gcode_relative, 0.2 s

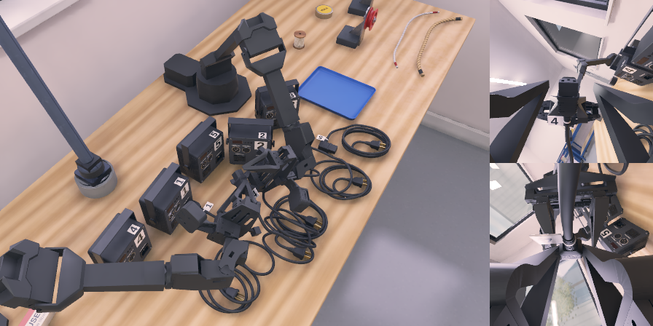R 404 82 189, -42 91 -6, -42 -26 -87, 25. L 386 112 184, -37 -84 41, -40 -25 -88, 55. Camera 700 -362 928, -34 53 -78, 84 54 0

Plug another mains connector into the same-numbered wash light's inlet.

T1 G91 G1 X-2.7 Y-5.1 Z-6.2 A-1.9 B-0.3 C1.7 S15.1
T2 G91 G1 X-7.9 Y10.6 Z-15.9 A1.5 B-6.8 C-1.3 S55.2
